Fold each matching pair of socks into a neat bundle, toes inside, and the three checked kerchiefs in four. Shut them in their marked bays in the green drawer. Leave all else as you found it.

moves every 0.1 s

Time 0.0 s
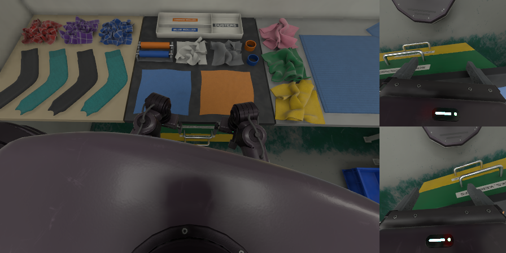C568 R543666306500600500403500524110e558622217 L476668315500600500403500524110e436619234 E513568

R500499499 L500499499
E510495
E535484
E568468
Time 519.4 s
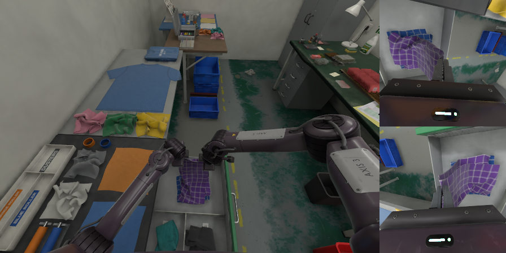C549 R522681351497593538494538407003e581572303 L491674352506592538502462593002e438625255 E500549

R500476482 L498477482
R499479482 L499479482
R499481482e506489500 L500480482
R499481483 L499481482
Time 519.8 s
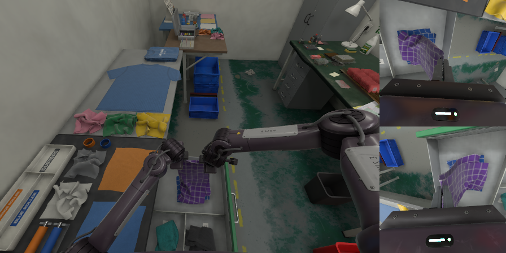C549 R521672343496592538494538408003e586568303 L490665345506592538502462592002e436626250 E500549

R499480482 L499481483
R499480482 L499481483
R499480482 L499481482
R499481482 L499480482
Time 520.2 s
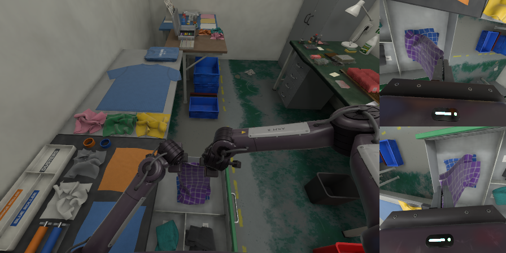C549 R521664336497593538494537407003e589564302 L490657337506592538502462593002e435627245 E500549

R499481483 L500480482
R499481482 L500480482
R499480480500500501500e505490499 L499480481
R499479479e506489500 L499480479
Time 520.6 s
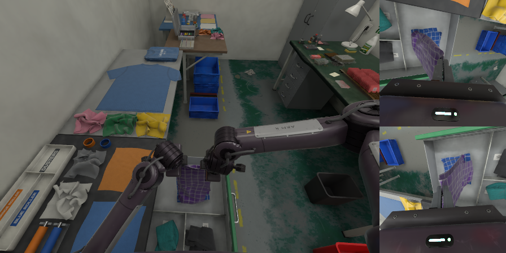C549 R521655328496592538494538408003e592560301 L489648329506592538502462593002e435627241 E500549

R499479478500500501500e504490499 L499479478e494500494
R499478479501500501500 L499479478501500500500e492499495
R499479479501500501500 L499479479e494499495
R499481478501501502500 L499481478
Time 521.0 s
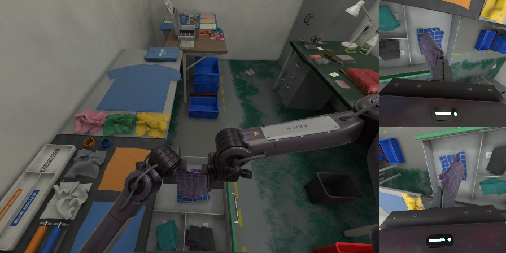C549 R521646319494592539493539408003e593556301 L489639320506592539502461592002e431627238 E500549

R498489477500501502500 L499489477501500500500
R499497476500500502500 L499498476
R498501475500500503500 L499501476501500500500
R499502477500500503500 L499501477
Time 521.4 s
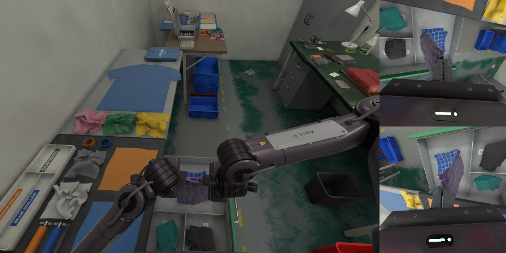C549 R520645309490591539491539408003e594556300 L489638310506591540502459591002e423625235 E500549

R499501485 L499501485
hold
hold
hold
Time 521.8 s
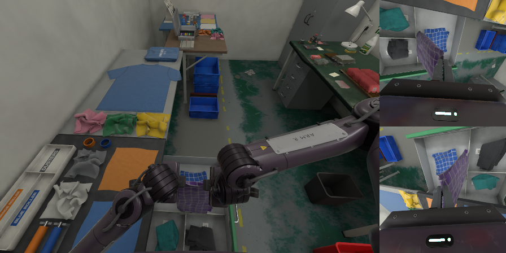C549 R520645307489591539491538408003e594557300 L488638308506591540502460592002e420624234 E500549

hold
hold
hold
R500506503499500499500 L500505503
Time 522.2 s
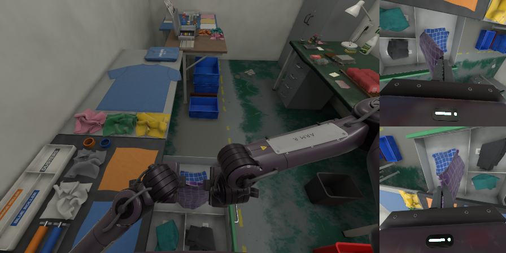C549 R520645307489591539491538408003e594557301 L489638308506591540502460591002e420624234 E500549

R500512507499500497500 L500512508
R500514509499500496500 L500515510499500500500
R500514509499500496500 L500514509
R501510512e496500501 L501510511499500500500
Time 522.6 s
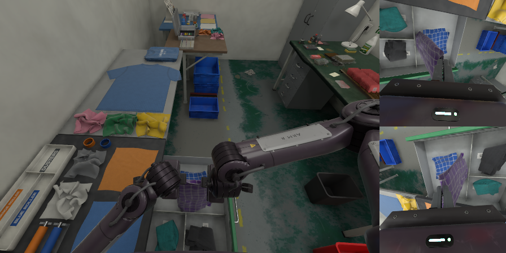C549 R520652311495593537493537407003e591560302 L489645313506592539502461592002e422624234 E500549

R501506514500499499500 L501505514
R501504515 L501504515
R501504516 L501504516500500500500
R500504516 L500504516
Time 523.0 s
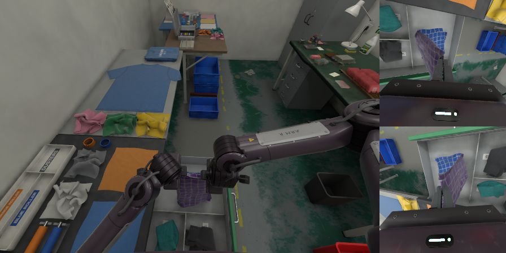C549 R520654319495593537494537407003e592559301 L489647320506592538502462592002e427626236 E500549

R500504516501500499500 L500504516499500500500
R500504516 L500504516
R500504515 L501505515
R500507514 L500508513
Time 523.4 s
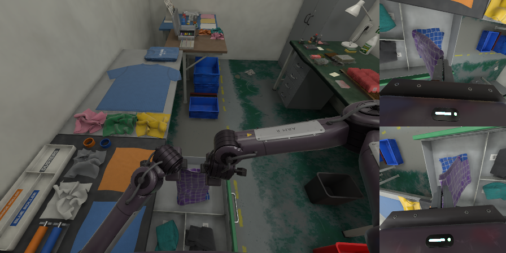C549 R521656326496592538494538408003e592560301 L489649327506593537502463593002e432627239 E500549

R501511512500501499500 L500511512
R500512511 L500511512
R500512511499500500500 L500511512
R500512511e496503501 L500512511
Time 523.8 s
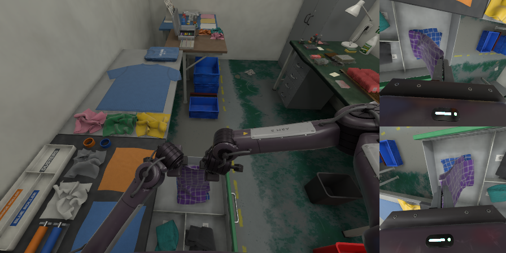C549 R521662332497593537494537407003e590563302 L490655333506593537502463593002e434627242 E500549

R501512511e494501502 L500512511
R500511512500500499500e494503503 L500512512
R500510511 L500511511
R500506506 L500506506
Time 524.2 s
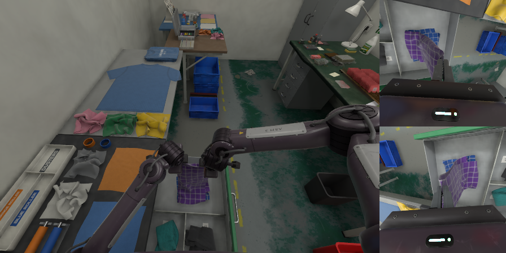C549 R521667337497593537494536407003e588564302 L490660338506593537502463593002e435627245 E500549

hold
R500499498
hold
hold
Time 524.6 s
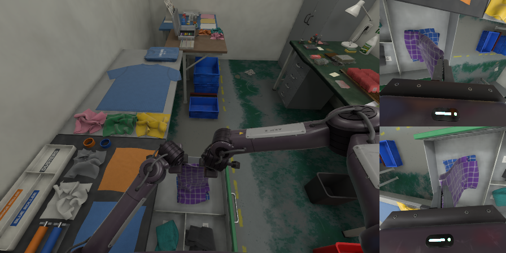C549 R521667337497593537494537407003e588565303 L490660338506593537502462593002e435627245 E500549

hold
hold
hold
hold
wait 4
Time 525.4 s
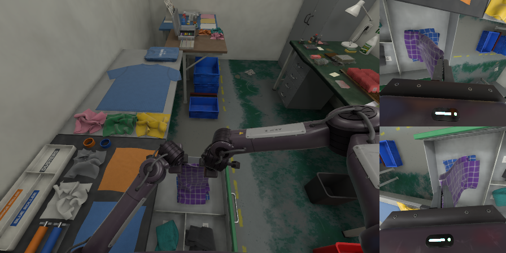C549 R521667337497593537494537407003e588565302 L490660338506593537502462593002e435627245 E500549

R500498504 L500499504
R500497509 L500498508
R500496511 L501497510
R500496510 L500497510
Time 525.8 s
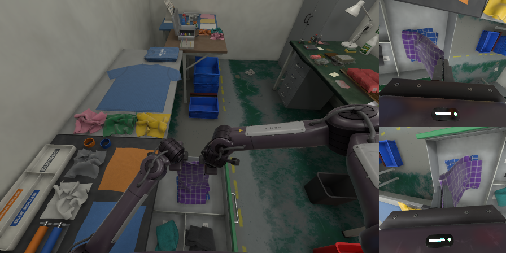C549 R521666340497593537494536407003e587564303 L490660341506593537502463593002e437627247 E500549

R500496510 L500496510
R500496510 L500497509
R500496510 L500497509
R500497509 L500497509
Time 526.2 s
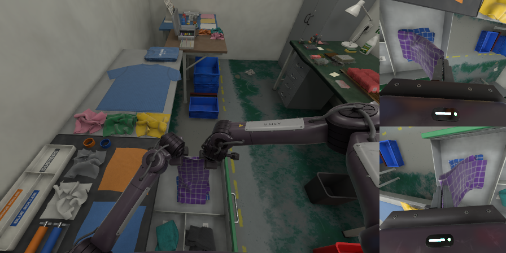C549 R522665345497593537494537407003e587563303 L490659346506593537502463593002e439626250 E500549

R500498505
hold
R500499499
L500499499
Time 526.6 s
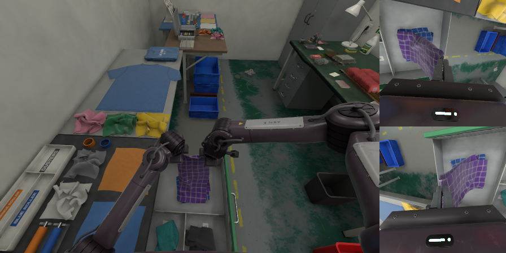C549 R522665347497593537495537407003e587563303 L490658347506593537502462593002e440626251 E500549

hold
hold
hold
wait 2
R500499503 L499499503
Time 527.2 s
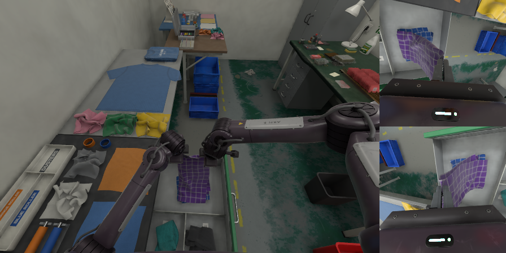C549 R522665347497593537494537407003e587563303 L490658348506593537502462593002e440626252 E500549

R500498507 L499499507
R500498510 L500499508
R501498510 L501499508
R500498509 L501498508
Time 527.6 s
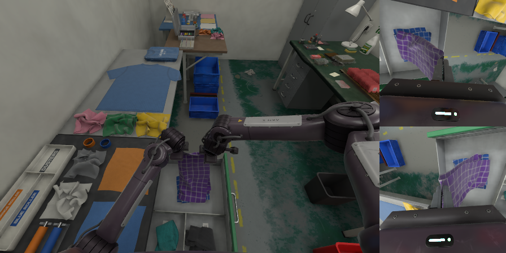C549 R522665351497593537495536407003e586563303 L490658351506593537502463593002e442625254 E500549

R500498509 L500498508
R500498509 L500499508
R500498508e494496503 L500498508
Re497497502 L499499504
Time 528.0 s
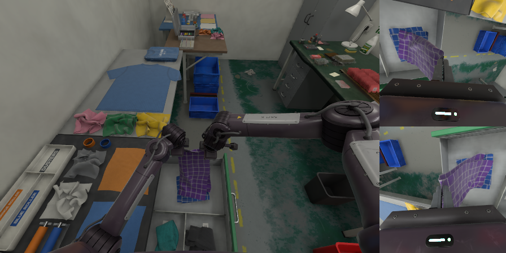C549 R522664355497593537495536407003e584562304 L491658355506593537502463593002e444625257 E500549

R500499501
R500499499
hold
L500499499
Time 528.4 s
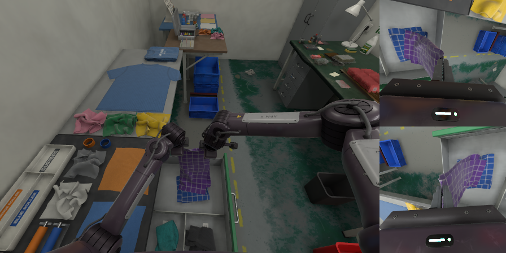C549 R522664356497593537494537407003e584562304 L491658356506593537502462593002e444625258 E500549

hold
hold
hold
hold
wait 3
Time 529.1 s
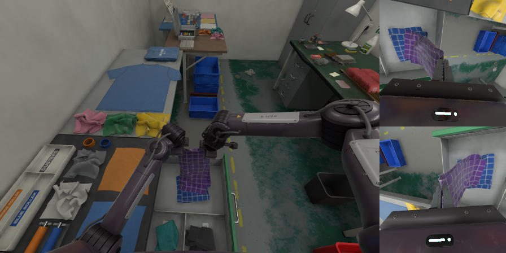C549 R522664356497593537494537407003e584562304 L491658356506593537502462593002e444624258 E500549

R500491492 L499491492
R499483484 L499483485
R499480481 L499480482
R499480481 L499480482
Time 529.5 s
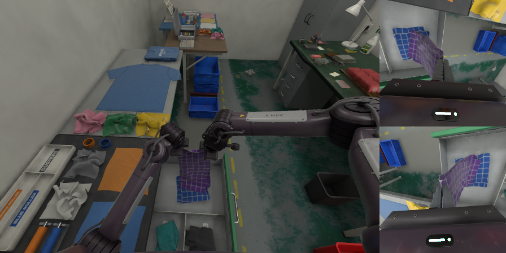C549 R522658350497593537494537407003e587560303 L490652351506592538502462593002e443625254 E500549

R499480482 L499480483
R499481482 L499481484
R499481482 L498481484
R499482482e502489499 L499482483
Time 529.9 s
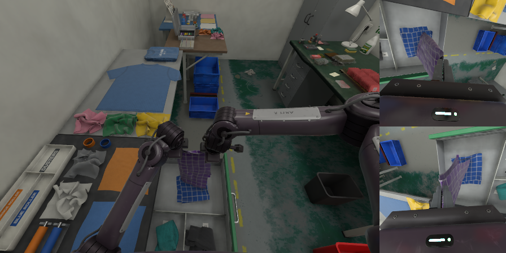C549 R521650343497593537494537407003e590556302 L490643344506592538502462593002e444626251 E500549

R498487480 L499487481
R498493478501500500500 L499493478
R499496478 L499496478
R499497478 L499497478501500500500
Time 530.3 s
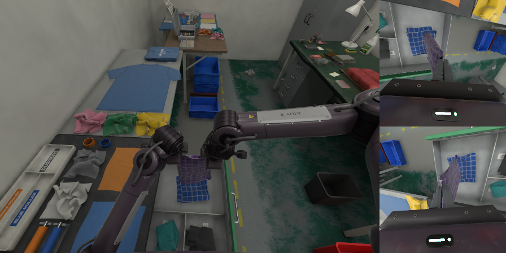C549 R521646334497592538494538408003e591554302 L490639336506592538502462593002e442627246 E500549

R499496478500500501500 L499497478
R498496478501500501500 L498496478
R499496478 L499496478
R499497477 L499497478
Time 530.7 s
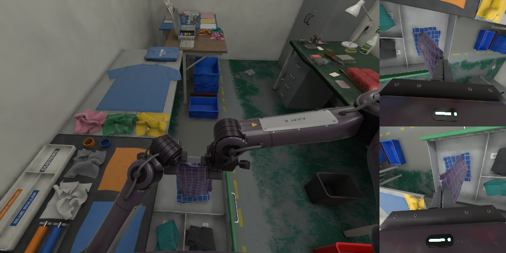C549 R521644325496592539494539408003e592554301 L489638326506592539502461592002e437627240 E500549

R499499477500500501500e500499501 L499499477501500500500
R498501476500500502500 L499501476
R498502476501500503500 L498503476
R499503475 L499503476
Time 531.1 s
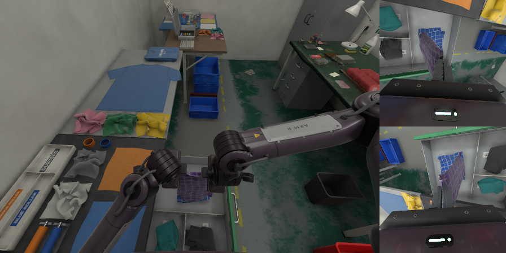C549 R520645315493592539493539408003e593555301 L489638317506592540502460592002e430626235 E500549

R499502475500500502500 L500503475501500500500
R499501478500500502500 L499503477
R499501486 L498502486
R499501494500500501500 L500500495
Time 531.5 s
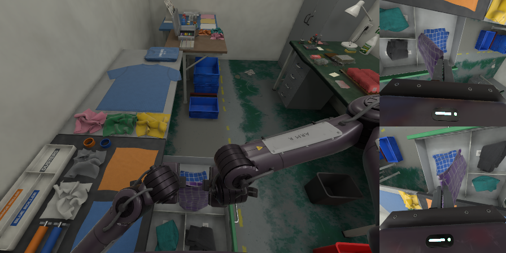C549 R520646307491591540492539408003e592557302 L488640308506591541502459591002e421624233 E500549

R500500499
hold
hold
hold
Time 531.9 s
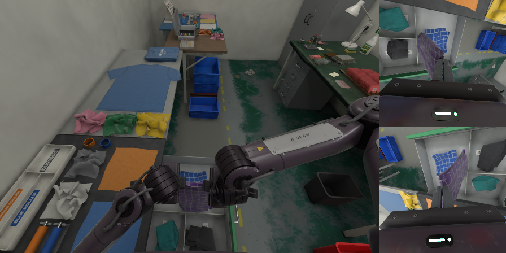C549 R520646307490591540492539408003e592557301 L489640308506591540501460591002e421624233 E500549

hold
R500504501501500499500 L499505501
R500510503501500498500 L500510504
R500512504500501497500 L500512505499500500500
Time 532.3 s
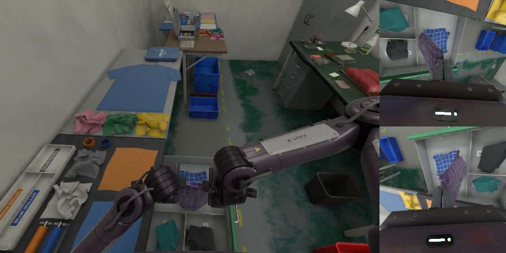C549 R520648308492591540492540409003e591559302 L489642309506591540501460591002e421624233 E500549

R500512505500501497500e491504504 L500512504
R500511504500500498500e493502502 L500512504
R500510504500500498500e496504502 L500511504e500500502
R500508509e500503499 L500510508499500500500e506501502
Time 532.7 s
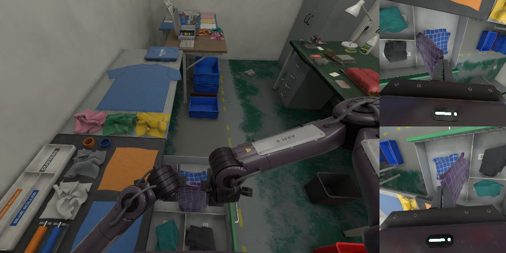C549 R520653310496592540493540408003e588560303 L489647311506592539502460592002e421624233 E500549

R500507514 L501507513
R501507515499500500500 L501507515
R502507515 L501506516
R501506515 L501506516
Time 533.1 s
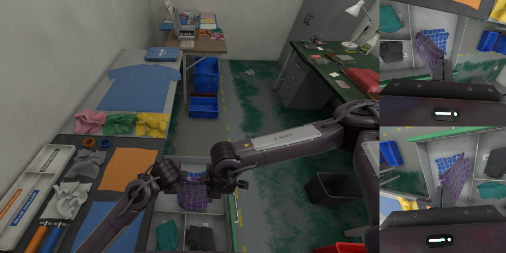C549 R520657317496592539493539408003e590561302 L489651318506592538501462592002e425625235 E500549

R500506515 L500506515499501500500
R500506515499500501500 L500506514
R500506515 L501507514
R500507514 L500508515
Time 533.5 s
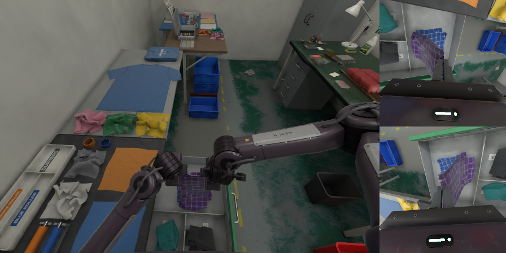C549 R521660324496592538493538408003e591562302 L489654325506593537502463593002e430627238 E500549

R500509513500499499500 L500509514
R500511513 L500510513
R500510513e495501502 L500510513
R501510512 L500510513
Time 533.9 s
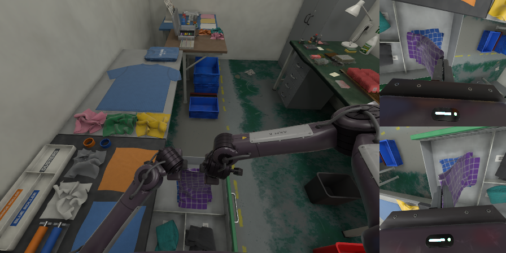C549 R521665330496592538494538408003e589563302 L490659332506593537502463593002e432627241 E500549

R500510513500500500500 L500509512
R501511513499500499500 L500509513
R501509512 L500509512
R500505507 L500505507
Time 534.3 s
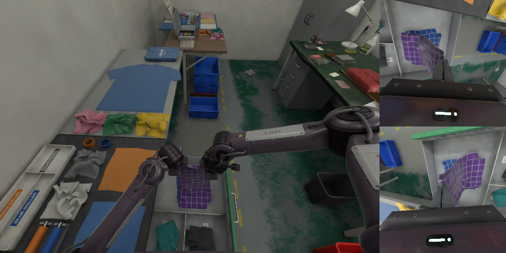C549 R521670336497593537494537407003e587565302 L490663338506593537502463593002e434626245 E500549

L500501501
hold
hold
hold
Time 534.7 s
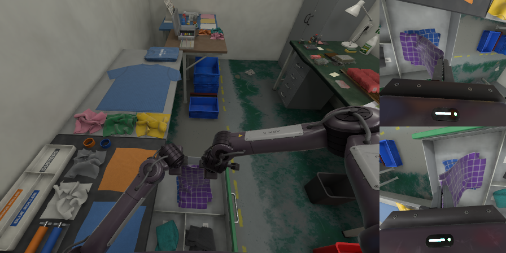C549 R521670337497593537494537407003e587565303 L490664338506593537502462593002e434626245 E500549

hold
hold
R500505506 L500506506
R500511512 L501512512
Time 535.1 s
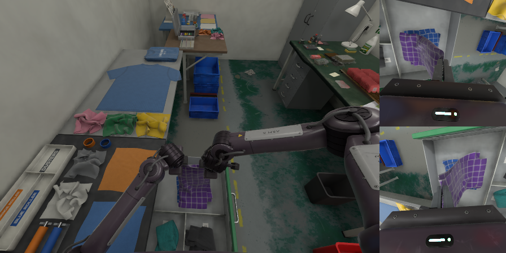C549 R521671338497593537494537407003e587566303 L490665339506593537502463593002e434626246 E500549

R501515515 L501514515
R501514515 L500513515
R501514514 L501513515
R500513514 L501513514
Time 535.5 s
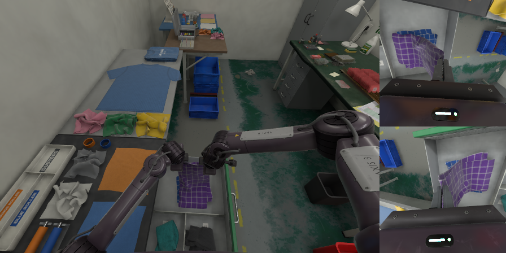C549 R522678345497593537494537407003e584569303 L490671346506593537502463593002e435626251 E500549

R501513514e489505503 L500513513
R501513514501500500500 L500513513
R500513513 L500513513
R500513510 L500513511
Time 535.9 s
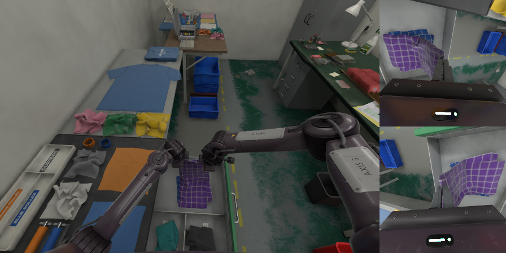C549 R522684351497593538494537407003e580572304 L490677353506593537502463593002e437624257 E500549

R501512509 L501512509
R500512509 L501512509
R500512509 L500512509
R501512510 L500513510
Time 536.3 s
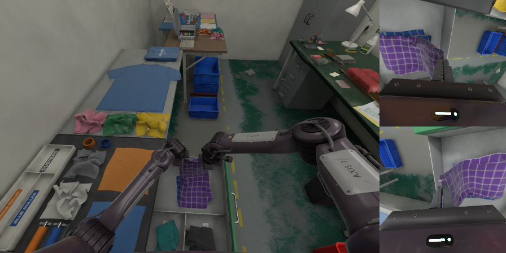C549 R522690356497593538494537407003e576576304 L491683357506593537502463593002e439623261 E500549

R500513510 L500513510
R500512509 L500511509
R500507504 L500506505
hold
